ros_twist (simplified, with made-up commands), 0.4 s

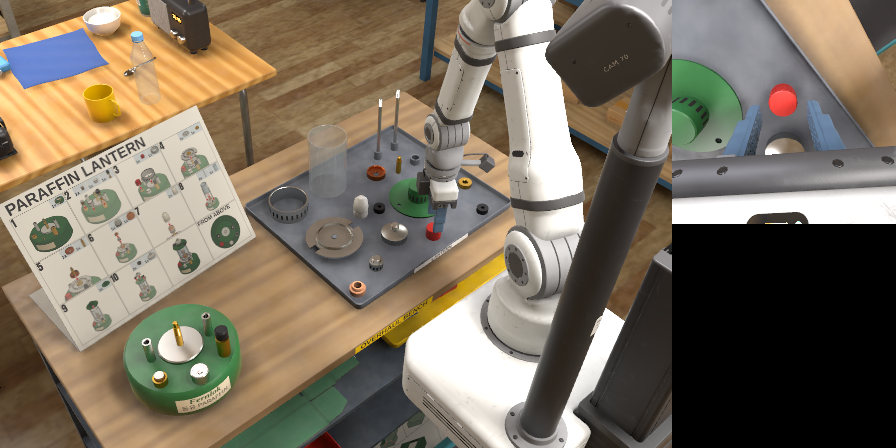R 391 -113 58, -1 0 -100, -83 55 1, 46. Base. Camera -320 721 1074, 56 -45 -69, -63 -78 0

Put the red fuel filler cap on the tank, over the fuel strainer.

twist: {linear: {x: 0.002, y: -0.002, z: -0.028}, angular: {x: 0.00, y: 0.00, z: 0.00}}
gripper: {position: 0.045}
cmd_vel: {linear: {x: 0.000, y: 0.000}, angular: {z: 0.000}}
